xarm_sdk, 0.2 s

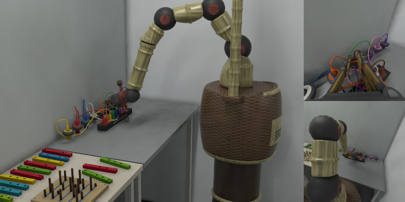R 723 136 87, 84 -42 -36, -44 -90 1, 20. Base. Camera -664 1892 734, 51 -81 -28, -85 -53 0
arm.set_servo_cartesian([723.1, 135.5, 87.1, 178.0, -69.0, -24.3])
arm.set_gripper_position(127)
base.move(0.0, 0.0, 0.0)

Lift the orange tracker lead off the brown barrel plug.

arm.set_servo_cartesian([698.3, 147.5, 100.2, 177.8, -69.0, -24.1])
arm.set_gripper_position(128)
